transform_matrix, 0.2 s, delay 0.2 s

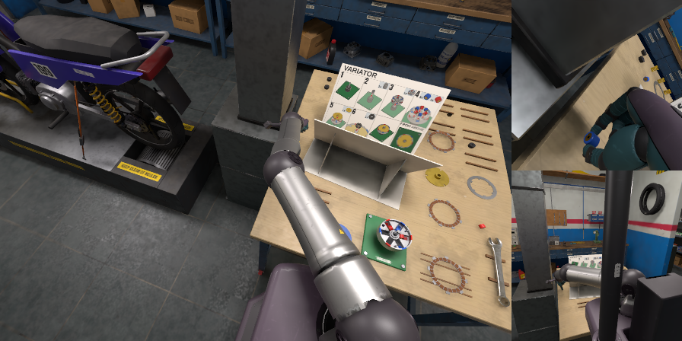R 755 253 35, 4 -24 -97, 99 15 0, 5, tips 15 33 124, 15 62 126, 7 44 67, -10 41 60, -21 41 54. Base. Camera 9 180 907, 50 18 -85, 34 -94 0
matrix: -0.148 0.988 0.038 0.755 0.957 0.153 -0.245 0.253 -0.248 0.000 -0.969 0.035; gripper: 0.005; thumb: 0.015 0.033 0.124; index: 0.015 0.062 0.126; middle: 0.007 0.044 0.067; ring: -0.010 0.041 0.060; little: -0.021 0.041 0.054
base: 0.000 0.000 0.000

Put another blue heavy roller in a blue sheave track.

matrix: -0.166 0.985 0.045 0.668 0.955 0.172 -0.243 0.257 -0.247 0.002 -0.969 0.079; gripper: 0.000; thumb: 0.015 0.037 0.123; index: 0.016 0.056 0.124; middle: 0.007 0.044 0.068; little: -0.021 0.041 0.055
